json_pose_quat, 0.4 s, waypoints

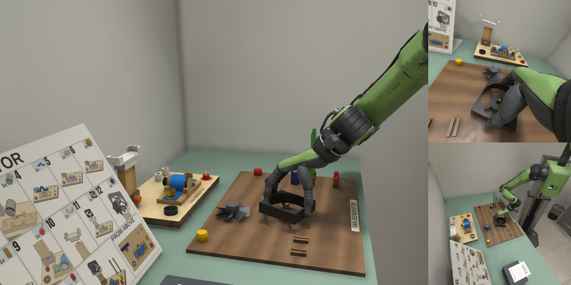R 349 -373 51, 27 2 -96, 17 -98 3, 86, tips 16 -4 125, 21 98 125, 4 98 125, -12 98 122. Base. Camera 996 167 428, -61 -75 -27, -77 64 -3
{"arm": {"position": [0.349, -0.373, 0.051], "rotation": [0.002, 0.987, 0.089, 0.135], "gripper": 0.086, "thumb": [0.016, -0.004, 0.125], "index": [0.021, 0.098, 0.125], "middle": [0.004, 0.098, 0.125], "ring": [-0.012, 0.098, 0.122]}, "base": [0.000, 0.000, 0.000]}

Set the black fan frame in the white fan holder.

{"arm": {"position": [0.375, -0.404, 0.086], "rotation": [0.082, 0.967, 0.215, 0.112], "gripper": 0.072, "thumb": [0.015, 0.034, 0.124], "index": [0.021, 0.073, 0.126], "middle": [0.004, 0.084, 0.125], "ring": [-0.012, 0.092, 0.122]}}
